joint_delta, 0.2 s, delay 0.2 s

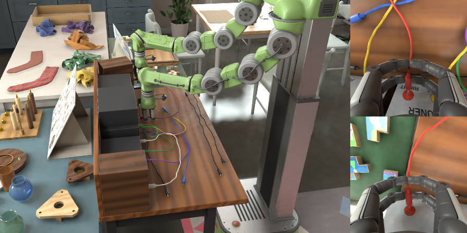R joints 30 35 26 33 142 115 8, 574 -480 60, -1 0 -100, -25 97 0, 0, tips 18 -7 130, 18 5 130, -18 11 129, -18 -13 130. L joints -28 38 12 43 152 108 84, 578 -103 30, 0 -13 -99, -1 99 -13, 0, tips 19 8 130, 18 -6 130, -18 -12 129, -18 12 129. Torso joints 726. Base. Camera 734 1472 1022, -15 -84 -53, -98 18 1

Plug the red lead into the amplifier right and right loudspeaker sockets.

R492528475486509484516500t500515489i500477482m500478486r500522485 L506536477469512475504501t500485489i500524482m500522485r500479487 B500500500
